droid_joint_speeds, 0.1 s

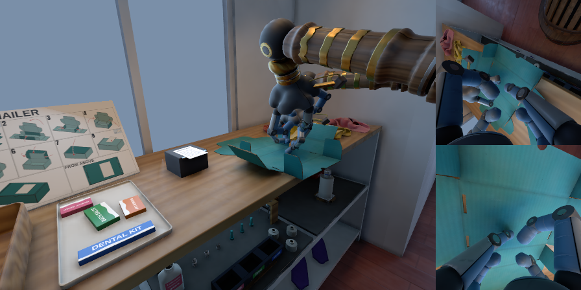R joints -9 14 -6 76 18 -84 -41, 625 -22 17, 1 30 -96, 56 79 25, 10, tips 0 5 176, 34 0 132, 0 34 132, -34 0 132. L joints 3 -9 -2 116 35 -97 -13, 490 90 158, 12 -56 -82, -92 24 -30, 14, tips 0 0 178, 34 0 132, 0 -34 132, -34 0 132. Torso joints 628. Base. Camera 117 631 305, 81 -50 -30, -54 -84 -6

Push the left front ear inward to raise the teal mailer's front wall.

[0.00, 0.00, 0.00, 0.00, 0.00, 0.00, 0.00, 0.83, 0.000, -0.012, 0.000, 0.000, 0.000, 0.000, 0.000, 0.000, 0.000, 0.000, 0.000, 0.000, 0.07, -0.11, -0.04, -0.29, 0.24, 0.14, 0.40, 0.93, 0.000, 0.000, 0.000, 0.000, 0.000, 0.000, 0.000, 0.000, 0.000, 0.000, 0.000, 0.000, 0.000, 0.000, 0.000, 0.00]
